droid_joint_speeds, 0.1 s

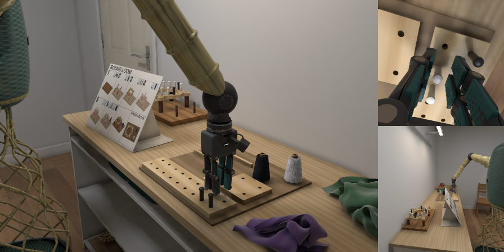R joints 129 53 -5 91 -49 -34 74, 628 -685 70, 0 0 -100, -98 -20 0, 26. Torso joints 768. Base. Camera 237 -1443 521, 36 88 -33, 93 -38 -1

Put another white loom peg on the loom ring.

[0.00, 0.00, 0.00, 0.00, 0.00, 0.00, 0.00, 0.94, 0.000, 0.000, 0.000, 0.00]
